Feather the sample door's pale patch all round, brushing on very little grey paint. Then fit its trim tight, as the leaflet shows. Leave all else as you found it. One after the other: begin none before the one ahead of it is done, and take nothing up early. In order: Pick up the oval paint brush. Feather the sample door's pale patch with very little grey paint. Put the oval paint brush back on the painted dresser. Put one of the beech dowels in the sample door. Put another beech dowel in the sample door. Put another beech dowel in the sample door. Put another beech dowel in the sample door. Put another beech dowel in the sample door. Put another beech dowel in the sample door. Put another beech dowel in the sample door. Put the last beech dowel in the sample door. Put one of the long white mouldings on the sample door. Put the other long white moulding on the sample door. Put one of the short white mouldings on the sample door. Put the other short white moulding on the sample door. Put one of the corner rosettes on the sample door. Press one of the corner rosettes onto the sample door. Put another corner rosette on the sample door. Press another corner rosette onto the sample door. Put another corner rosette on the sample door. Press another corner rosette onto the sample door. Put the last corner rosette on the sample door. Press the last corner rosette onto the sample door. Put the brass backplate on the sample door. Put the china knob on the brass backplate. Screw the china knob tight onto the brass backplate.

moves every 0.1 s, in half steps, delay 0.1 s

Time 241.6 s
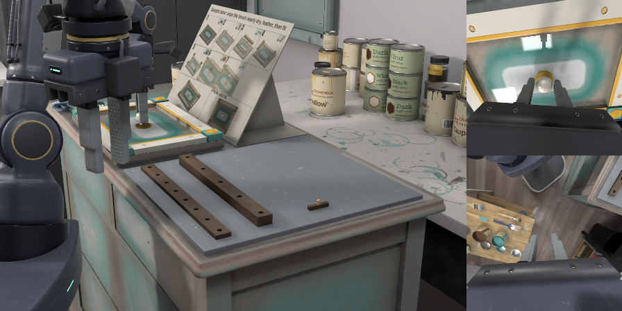C521 R463569417500600500562500578027e389517394 L445615613500600499527499404037e413518553

hold
hold
hold
L499498498502524499500
L499498498502568499500
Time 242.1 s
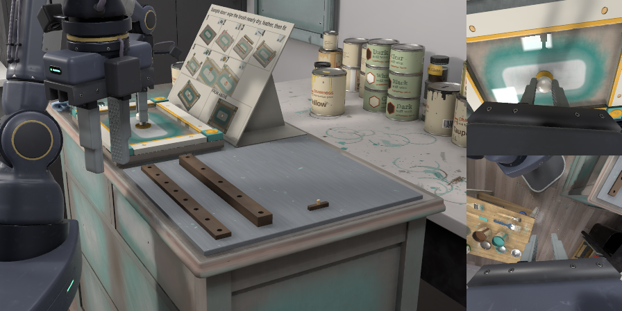C521 R463569417500600500562500578027e389517394 L445615613500600499525499403028e413518553

L499498498500600500500
L499498498500610500500
L499498498500614500500
L498498497500612500500
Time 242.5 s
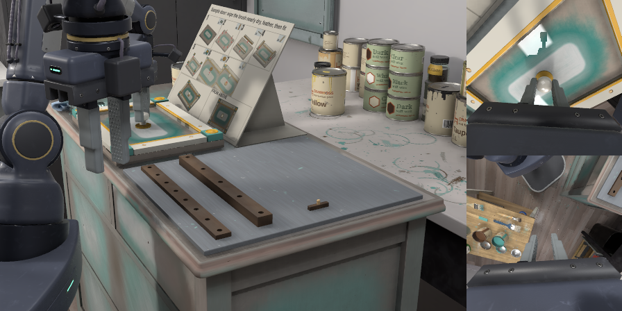C521 R463569417500600500562500578027e389517394 L445615613500600500456500410028e413518553

L498498497500614500500
L498498497500614500500
L498498497500614500500
L498498497500614500500
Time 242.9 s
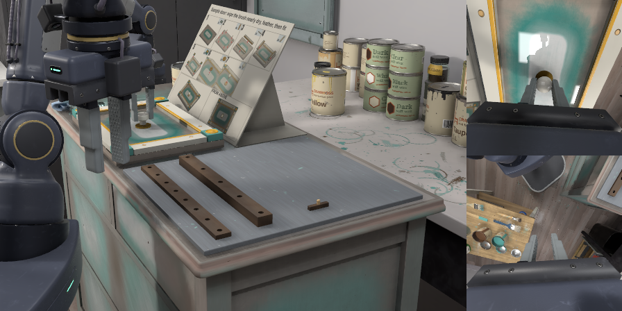C521 R463569417500600500562500578027e389517394 L445615613500600500404500472028e413518553

L498498497500612500500
L498498497500614500500
L498498497500612500500
L496498498500612500500
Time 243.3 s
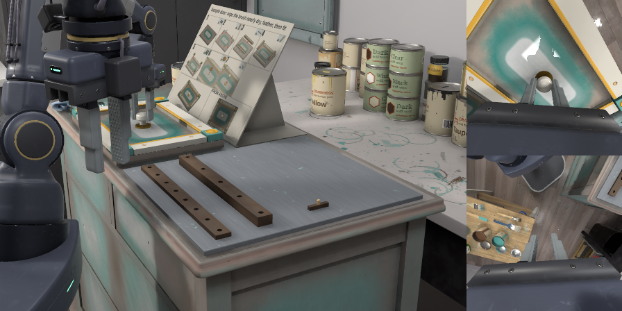C521 R463569417500600500562500578027e389517394 L445616613500600500414500551028e412518553

L496498498501610502500
L496498498501612502500
L496498498501612502500
L496498498501612502500
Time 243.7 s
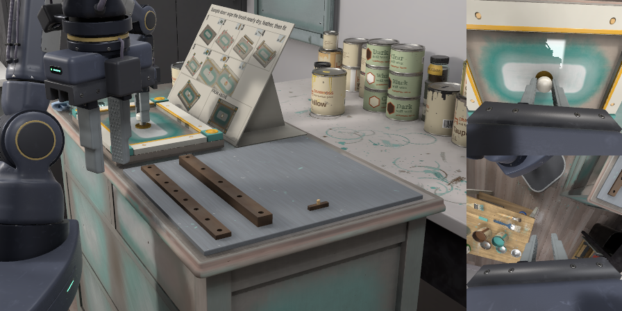C521 R463569417500600500562500578027e389517394 L445616613500600500478500598028e412518553

L496498498501614502500
L496498498501614502500
L496498498501614502500
L497498500500614500500
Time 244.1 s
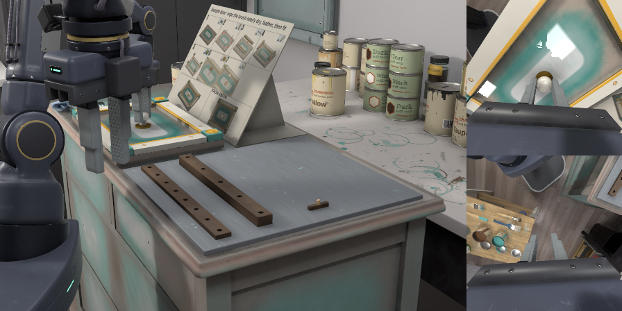C521 R463569417500600500562500578027e389517394 L445616613500600500557500582028e412518553

L497498500500588500500
L497498500500544500500
L497498500500512500500
hold
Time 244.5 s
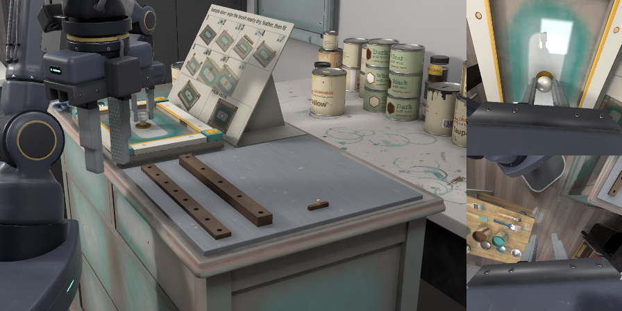C521 R463569417500600500562500578027e389517394 L445616613501600500590500545028e412518553

hold
L497498500500500500514
L497498500500500500509
hold
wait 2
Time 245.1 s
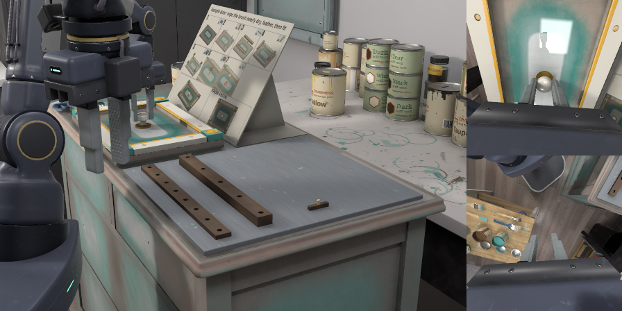C521 R463569417500600500562500578027e389517394 L445616613501600500590500544036e412518553

hold
L499498498502474499500
L499498498502432499500
L499498498500400500500
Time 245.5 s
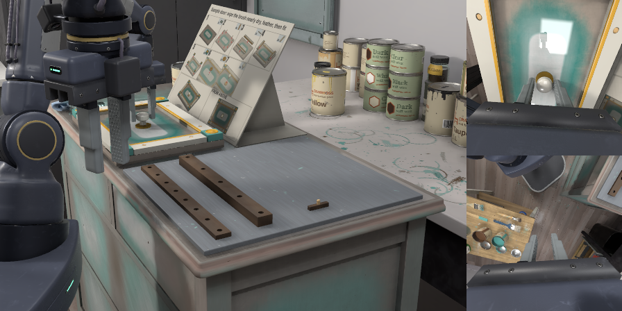C521 R463569417500600500562500578027e389517394 L445615613501600501583499555037e412518553

L499498498500388500500
L497498500500388500500
L497498500500388500500
L497498500500386500500
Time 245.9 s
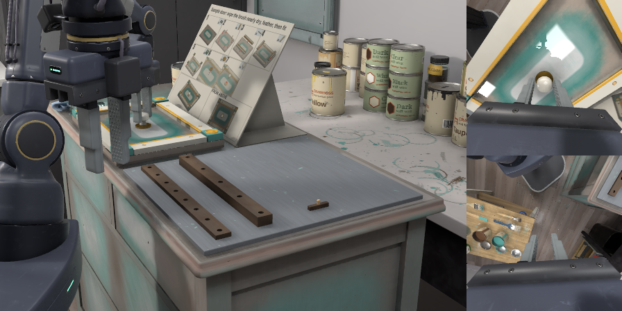C521 R463569417500600500562500578027e389517394 L444615613500600501518499598037e412518553

L499500498500388500500
L499500498500386500500
L499498498500386500500
L497498500500388500500
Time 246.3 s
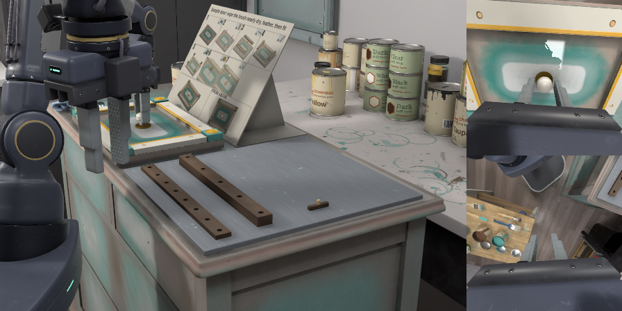C521 R463569417500600500562500578027e389517394 L445615613499600500440499580037e412518553

L497498500500388497500
L498500497500386497500
L498498497500386500500
L499498498500388500500
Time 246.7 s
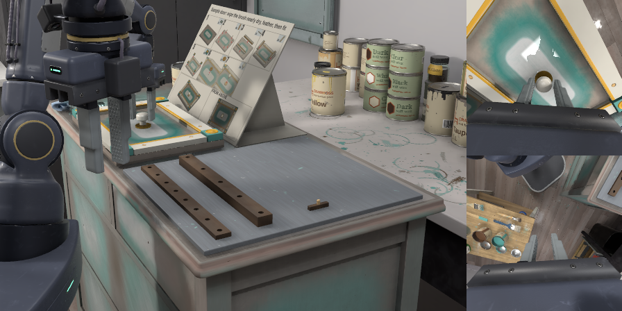C521 R463569417500600500562500578027e389517394 L444616613500600500400500510037e413518553

L500498500500388500500
L499500498500386500500
L499500498500388500500
L498498497502390499500
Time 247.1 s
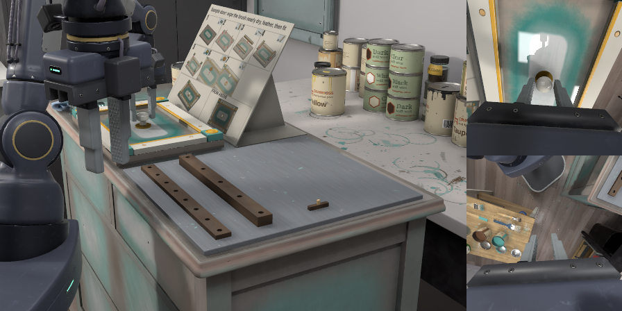C521 R463569417500600500562500578027e389517394 L445615613499600500425499434037e413518553

L499498498502386499500
L497498500499388498500
L497498500499388498500
L497498500500414500500
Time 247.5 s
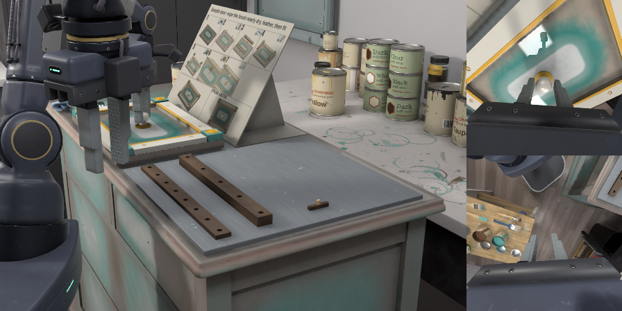C521 R463569417500600500562500578027e389517394 L445615613500600499496499400037e413518553

L499498498500454500500
hold
hold
L499500498500500500463
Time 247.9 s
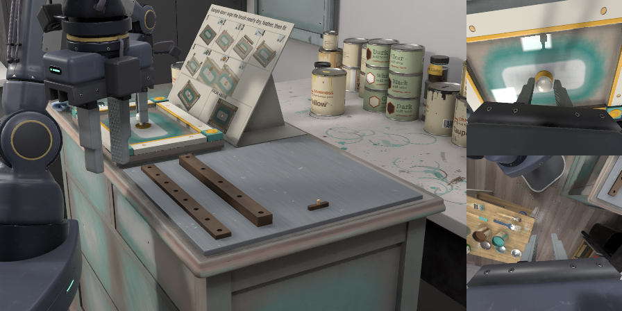C521 R463569417500600500562500578027e389517394 L445615613500600499527499404037e413518553

hold
hold
L497498500
hold
hold
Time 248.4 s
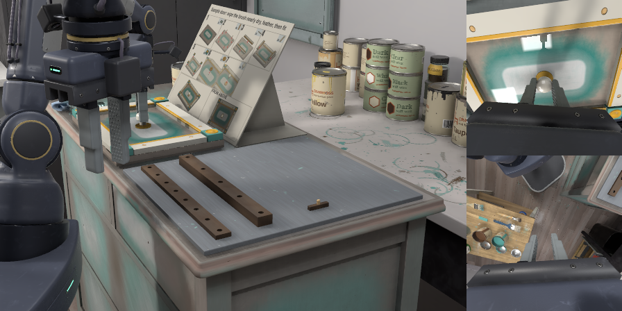C521 R463569417500600500562500578027e389517394 L445615613500600499527499404028e413518553

L499498498500526500500
L499498498500568500500
L498498497500600500500
L498498497500612500500
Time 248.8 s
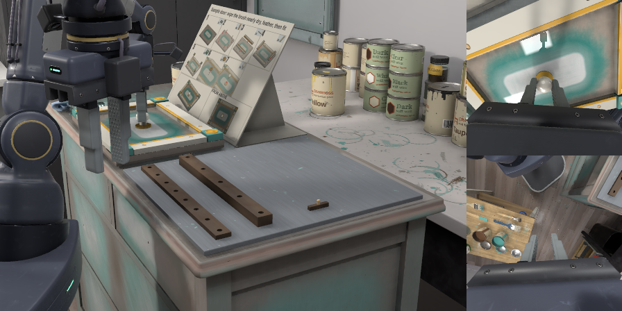C521 R463569417500600500562500578027e389517394 L445615613500600499486499401028e413518553

L496498498500614500500
L496498498500614500500
L496498498500612500500
L498498497500612500500
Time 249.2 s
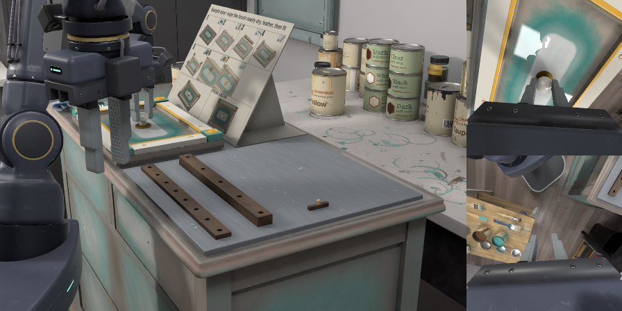C521 R463569417500600500562500578027e389517394 L445616613500600499418499443028e413518553

L498498497500614500500
L496498498500612500500
L496498498500612500500
L496498498500612500500
